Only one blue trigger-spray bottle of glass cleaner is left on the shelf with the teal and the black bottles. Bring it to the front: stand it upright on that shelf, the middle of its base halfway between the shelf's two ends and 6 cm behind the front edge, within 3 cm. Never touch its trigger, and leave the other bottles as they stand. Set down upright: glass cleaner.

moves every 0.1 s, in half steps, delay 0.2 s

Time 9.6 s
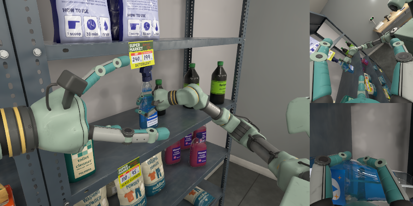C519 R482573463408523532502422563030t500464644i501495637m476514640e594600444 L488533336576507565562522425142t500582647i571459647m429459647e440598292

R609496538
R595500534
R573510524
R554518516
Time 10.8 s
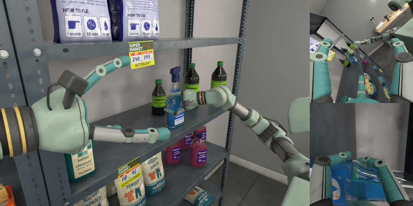C519 R511577475409523535504422562029t500465644i501495637m476515640e622603443 L488533336576507565562522425142t500582647i571459647m429459647e440598292

Rt500492504i518514510m493502507
Rt500472504i548531513m472515508
R497502495500500500500t500465501i554534510m464519504
Rt500469497i553535497m465518498
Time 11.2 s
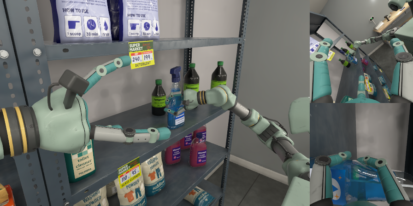C519 R512577475409523535504422563033t500463646i504496639m474517643e622603443 L489533336576507565562522425142t500582647i571459647m429459647e440598292

Rt500484498i528519495m474514495
Rt500495499i511509496m487507496
Rm501500500
Rt500502500i499499500m506496501
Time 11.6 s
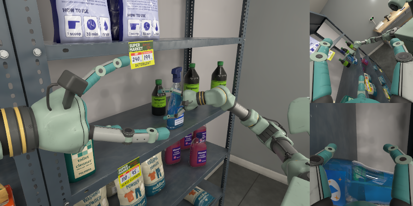C519 R511578475409523534504422563136t500425646i564537647m431540645e622604443 L488533336576507565562521425142t500582647i571459647m429459647e440598292

Rm506496502
R509496496
R525494488m502499501
R549492478
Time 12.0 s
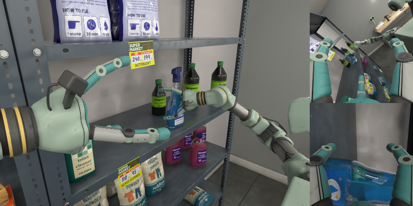C519 R511578475409523534504422563132t500427646i564537646m435537646e622604443 L488533336576507565562522425142t500582647i571459647m429459647e440598292

R573488469
R595486460
R612484453
R619480453
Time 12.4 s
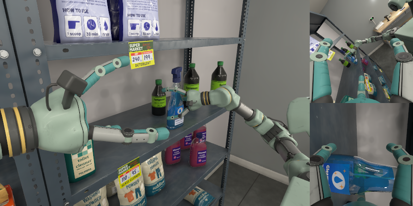C519 R518577472409523535504422563130t500427646i564536646m437536647e631603440 L488533336576507565562521425142t500582647i571459647m429459647e440598292

R617480452
R602480456
R584482461
R560486470
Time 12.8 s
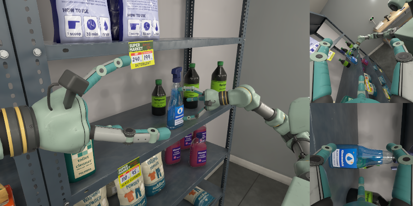C519 R534575466409523535504422563130t500427646i564536646m437536647e645600434 L489533336576507565562522425142t500582647i571459647m429459647e440598292

hold
R516494489
hold
hold
